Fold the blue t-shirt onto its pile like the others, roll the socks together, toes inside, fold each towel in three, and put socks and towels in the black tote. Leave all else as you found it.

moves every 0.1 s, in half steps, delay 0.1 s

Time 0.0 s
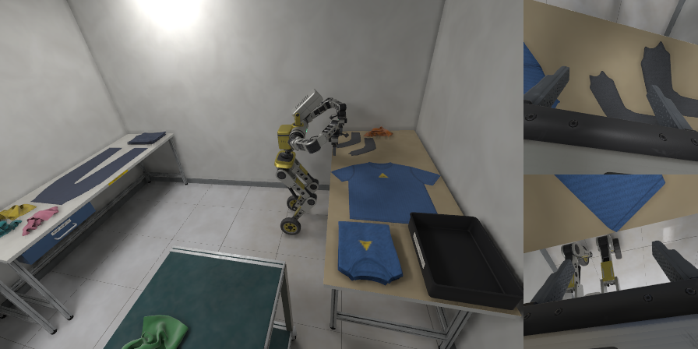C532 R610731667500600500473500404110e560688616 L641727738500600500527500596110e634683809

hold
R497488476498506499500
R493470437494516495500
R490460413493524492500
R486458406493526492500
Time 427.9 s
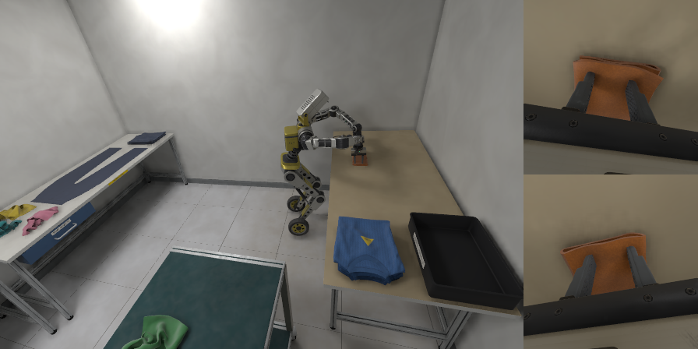C532 R661774683509600498404509528044e610697633 L676774735508600498596491473045e638699797

B443500500
B450500500
B460500500
B473500500
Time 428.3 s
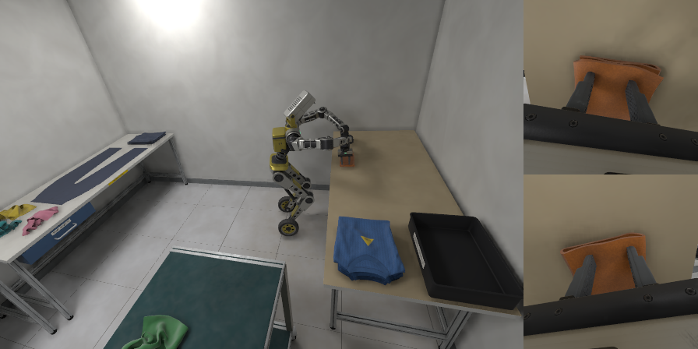C532 R636773685509600498404509528045e586697634 L651774736508600498596491473045e614699798

B488500500
hold
hold
hold
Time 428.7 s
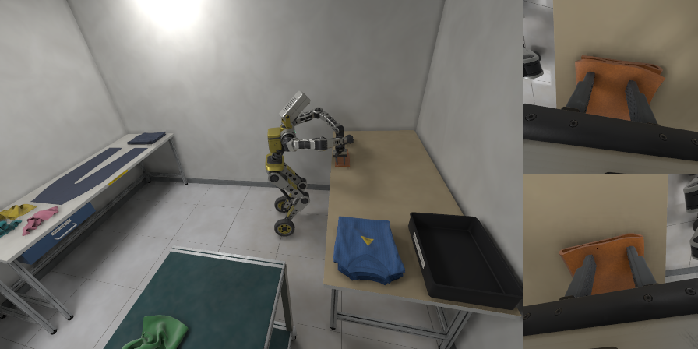C532 R629774685509600498404509528045e578697635 L643774736508600498596491473045e606699799

hold
hold
R494502502501500504500 L494502502501500504500
R489502504502500508500 L489502504502500508500
R485504505503500510500 L485504505503500510500
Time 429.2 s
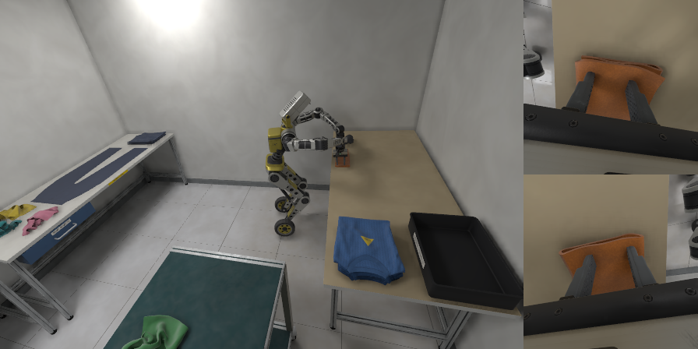C532 R629773685508600499404508528045e579697635 L643774737507600498596493473045e607699799

R485506505501500510500 L485506505502500508500
R484506503501498510500 L485506505502500508500
R483506505503498510500 L483506505503500510500
R478504505502500506500 L479504506
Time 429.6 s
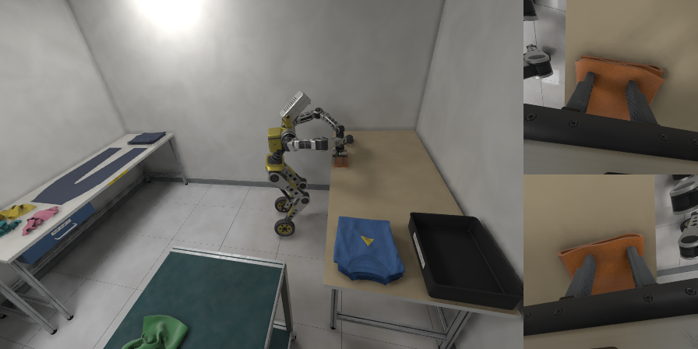C532 R626774686501600500404501527045e579698635 L640774737501600500596499473045e607700799

R473504506 L475504506
R471504507 L473504508
R473504508 L473504508
R473504508 L473504508
